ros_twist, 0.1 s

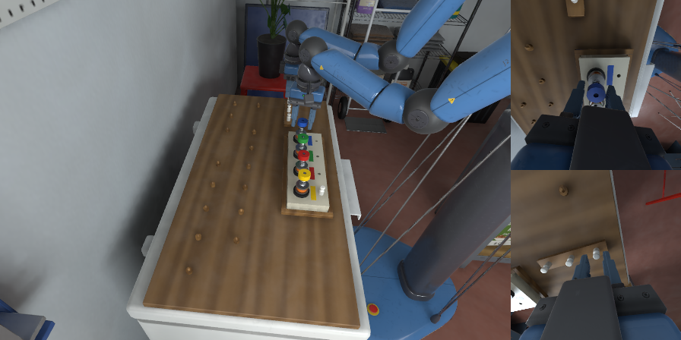R 495 -375 80, 0 0 -100, -11 -99 0, 27. L 457 -112 120, 0 0 -100, -98 20 0, 41. Base. Camera 541 684 654, 5 -72 -69, -100 -10 2

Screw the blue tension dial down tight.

right_twist: {linear: {x: 0.000, y: 0.000, z: 0.000}, angular: {x: 0.00, y: 0.00, z: 0.00}}
right_gripper: {position: 0.027}
left_twist: {linear: {x: -0.003, y: 0.000, z: -0.002}, angular: {x: -0.01, y: 0.01, z: 1.97}}
left_gripper: {position: 0.041}
cmd_vel: {linear: {x: 0.000, y: 0.000}, angular: {z: 0.00}}
